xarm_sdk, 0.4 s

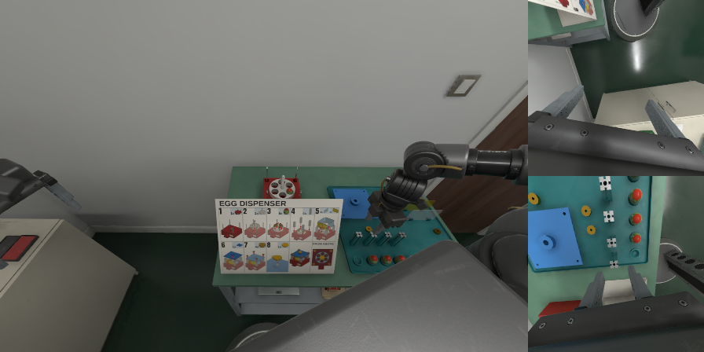R 292 -507 177, 0 0 -100, -97 26 0, 42. L 429 280 461, 0 0 -100, -71 71 0, 110. Base. Camera 123 -30 777, 64 -26 -73, -38 -93 0
right.set_servo_cartesian([292.2, -506.9, 176.7, 180.0, -0.2, -104.8])
right.set_gripper_position(323)
left.set_servo_cartesian([429.2, 280.1, 460.8, 179.8, 0.0, -135.0])
left.set_gripper_position(850)
base.move(0.0, 0.0, 0.0)

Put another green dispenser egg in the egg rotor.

right.set_servo_cartesian([227.9, -515.7, 103.7, 179.9, -0.1, -104.9])
left.set_servo_cartesian([429.9, 280.0, 460.6, 179.8, 0.0, -135.0])
